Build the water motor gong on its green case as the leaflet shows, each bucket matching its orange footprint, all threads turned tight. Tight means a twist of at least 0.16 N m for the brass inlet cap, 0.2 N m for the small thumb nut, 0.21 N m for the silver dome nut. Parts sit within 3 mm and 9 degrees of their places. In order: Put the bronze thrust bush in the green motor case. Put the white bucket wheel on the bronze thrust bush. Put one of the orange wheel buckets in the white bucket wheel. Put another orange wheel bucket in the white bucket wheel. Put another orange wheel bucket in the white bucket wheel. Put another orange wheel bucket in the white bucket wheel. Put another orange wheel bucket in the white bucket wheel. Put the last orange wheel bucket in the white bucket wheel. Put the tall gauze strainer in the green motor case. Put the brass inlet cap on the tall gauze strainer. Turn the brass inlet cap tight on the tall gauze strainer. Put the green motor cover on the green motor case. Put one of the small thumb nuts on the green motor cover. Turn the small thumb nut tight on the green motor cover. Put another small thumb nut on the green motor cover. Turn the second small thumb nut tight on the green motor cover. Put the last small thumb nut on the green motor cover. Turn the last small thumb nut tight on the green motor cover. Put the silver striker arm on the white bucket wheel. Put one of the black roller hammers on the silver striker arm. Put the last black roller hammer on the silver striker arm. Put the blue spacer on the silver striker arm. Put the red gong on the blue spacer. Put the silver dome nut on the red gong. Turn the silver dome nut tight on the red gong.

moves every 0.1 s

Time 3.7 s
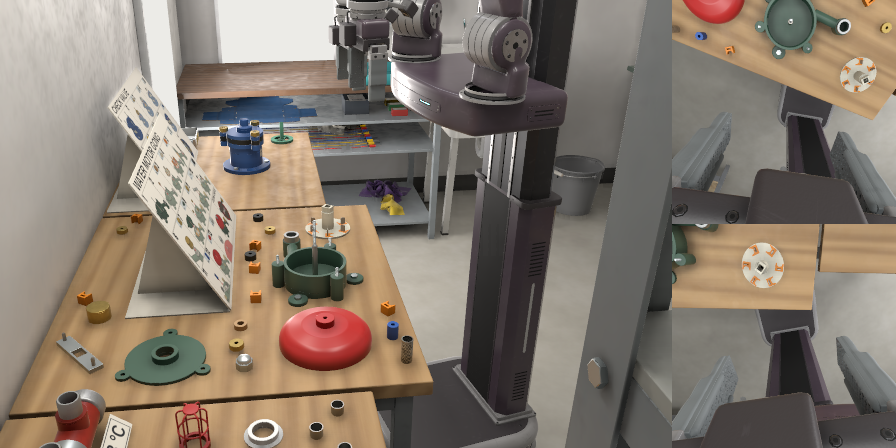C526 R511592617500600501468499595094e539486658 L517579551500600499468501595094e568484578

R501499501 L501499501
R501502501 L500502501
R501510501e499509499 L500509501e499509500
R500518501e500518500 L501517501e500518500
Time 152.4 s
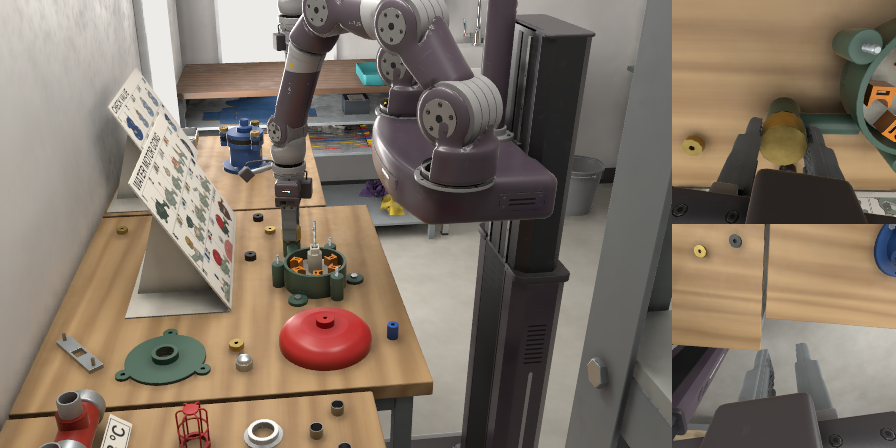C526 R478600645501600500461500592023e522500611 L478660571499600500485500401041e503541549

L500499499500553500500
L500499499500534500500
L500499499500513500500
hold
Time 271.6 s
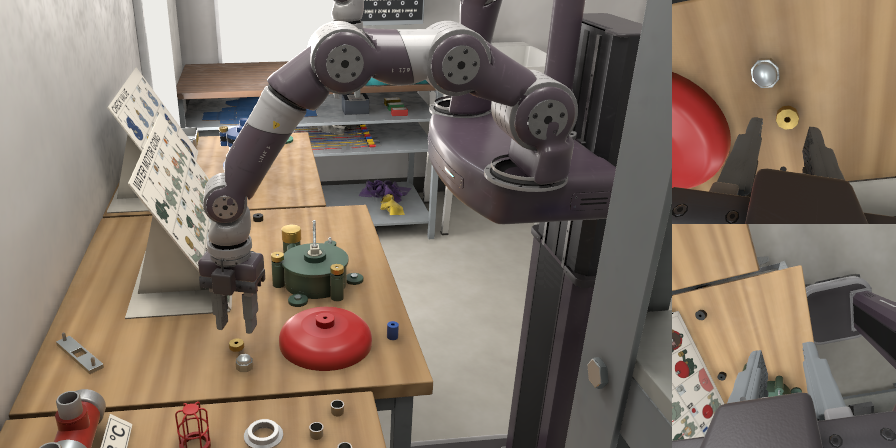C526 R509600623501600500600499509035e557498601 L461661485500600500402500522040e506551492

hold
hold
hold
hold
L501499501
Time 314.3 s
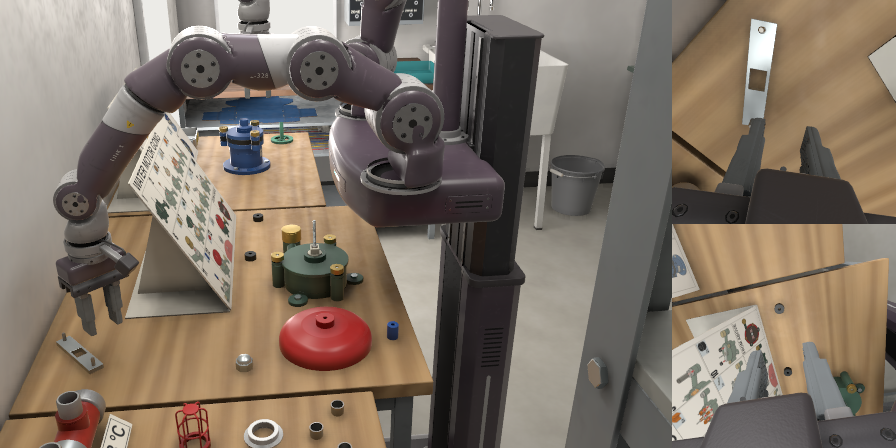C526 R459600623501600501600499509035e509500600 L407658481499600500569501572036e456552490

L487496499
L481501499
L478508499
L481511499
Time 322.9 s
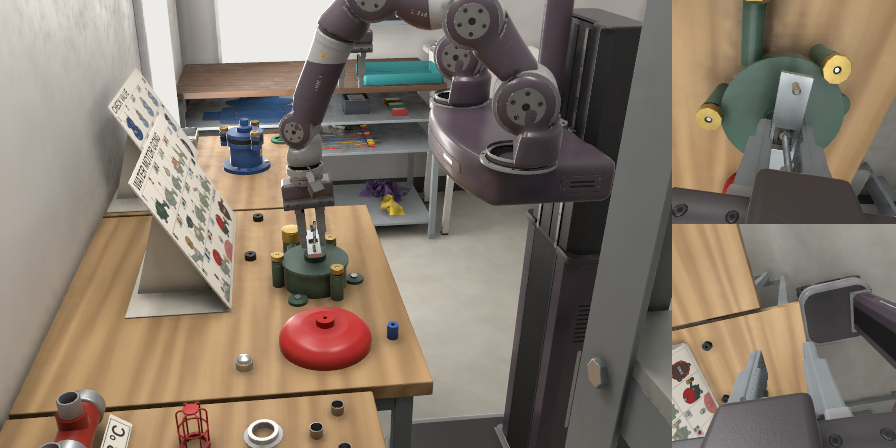C526 R512600644501600501600499509035e562500622 L491652542508600495599493509025e520534537

L502503499
L503500499
L504500498
L505500497
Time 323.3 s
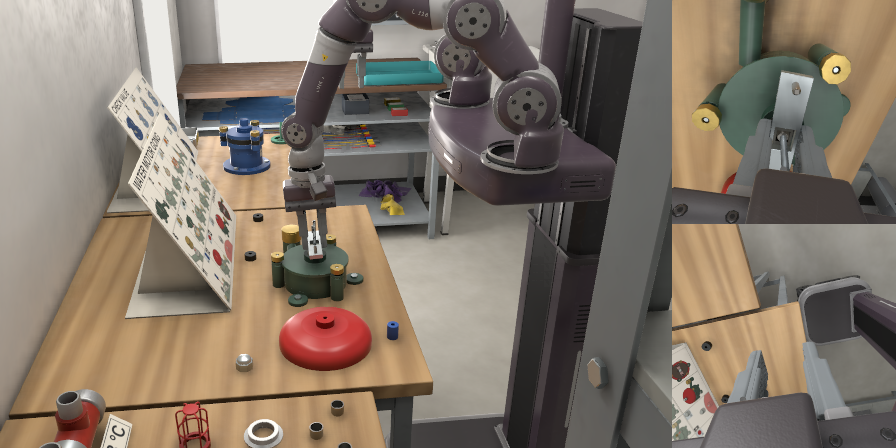C526 R512600644501600501600499509035e562500622 L492652542507600495599493509025e520534537

hold
L503501497500500500500
L503501496
L503501497502500502500
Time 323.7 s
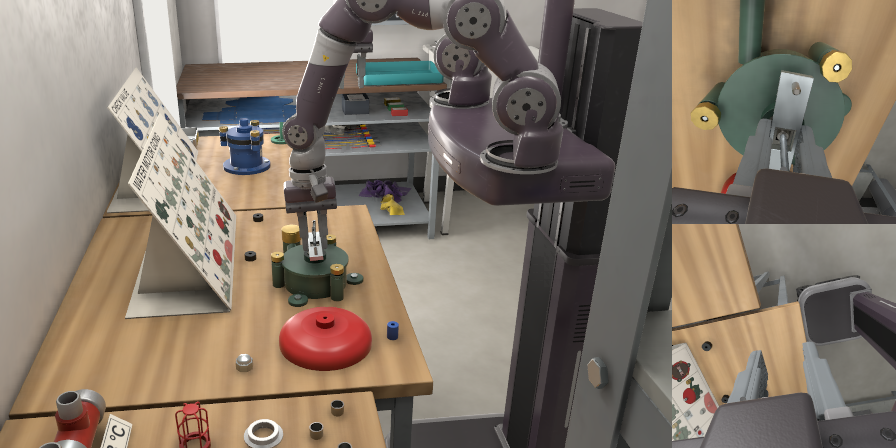C526 R512600644501600501600499509035e562500622 L492652541506600496599494509025e520534537

L502500498502500503500
L502500498501500502500
hold
hold
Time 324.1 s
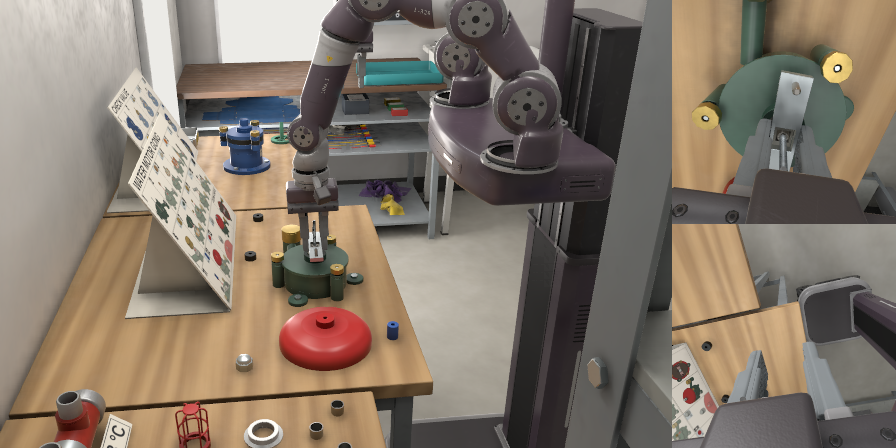C526 R512600644501600501600499509035e562500622 L492653541503600498600497509025e521533536

L502500499501500502500
L501502500502500504500
L501504500
L501505499501499501500
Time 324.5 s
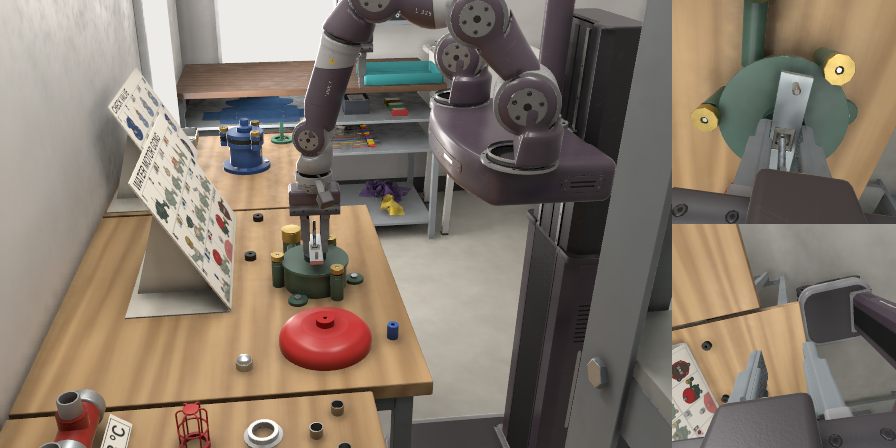C526 R512600644501600501600499509035e562500622 L492654541499600500600501509025e521534536

L501503499501496500500
L501500500500494500500
L501499500500496500500
hold
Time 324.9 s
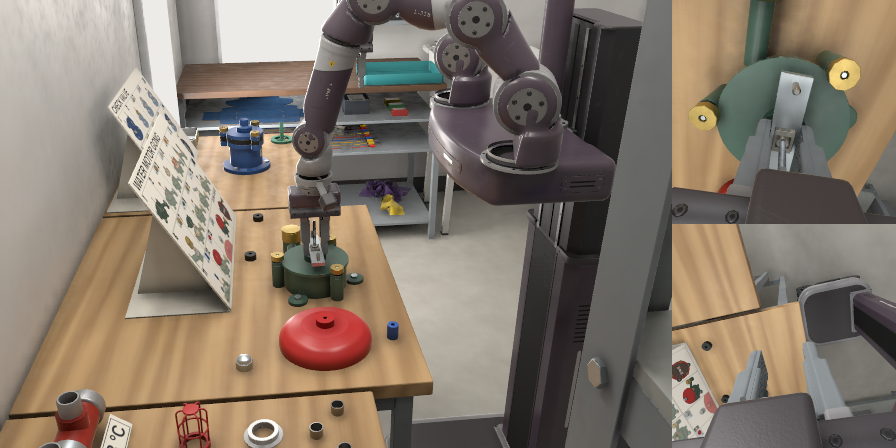C526 R512600644501600501600499509035e562500622 L492655541500600500599500515025e521534536

L501499499
hold
hold
hold
L501499499500500500510
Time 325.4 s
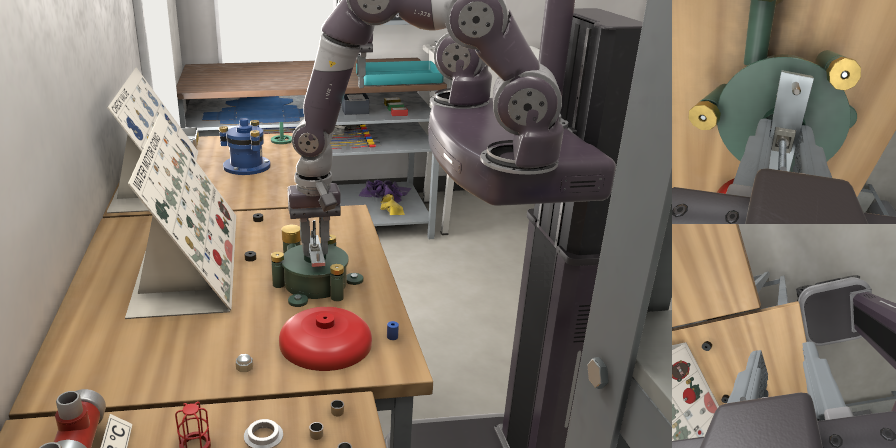C526 R512600644501600501600499509035e562500622 L492655541500600500599500515030e521534536

hold
hold
L501500500
L501494500
L501482501
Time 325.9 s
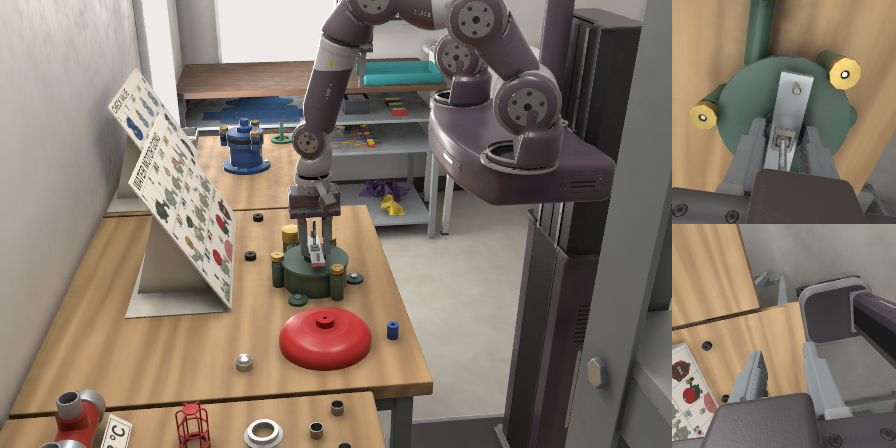C526 R512600644501600501600499509035e562500622 L492654541500600500599500515035e521534536

L500471507500496500500
L498465519500490500500
L494467530500482500500
L487475538500473500500
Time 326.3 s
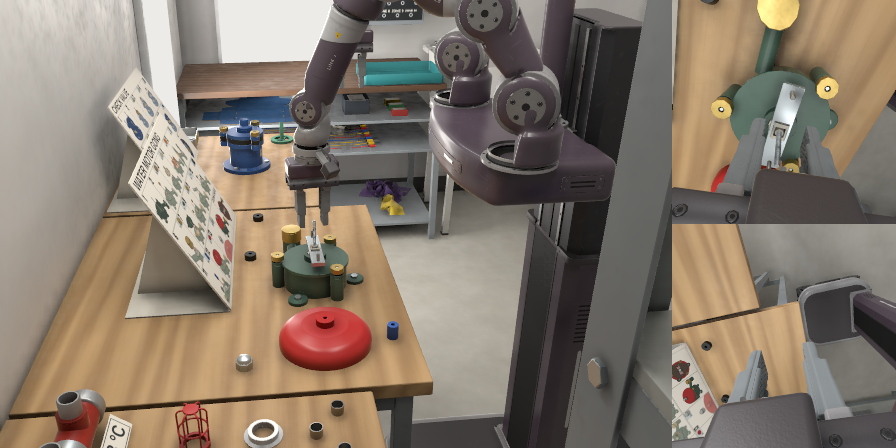C526 R512600644501600501600499509035e562500622 L490641549499600500596501529035e527525539

L478486540500467499500
L469495538501465499500
L464505530501465500500
L461513521500464500500
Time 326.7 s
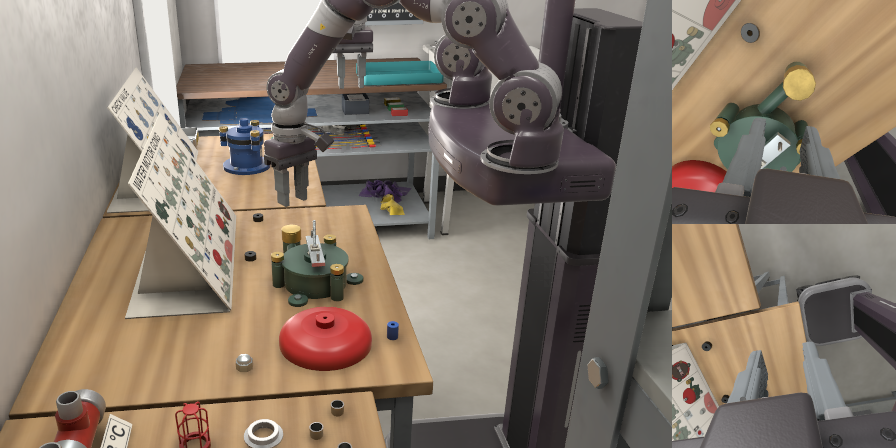C526 R512600644501600501600499509035e562500622 L478638564500600500570501572035e523531547

L459521512500464500500
L461527504501466501500
L466532499501470501500
L474535497501478501500
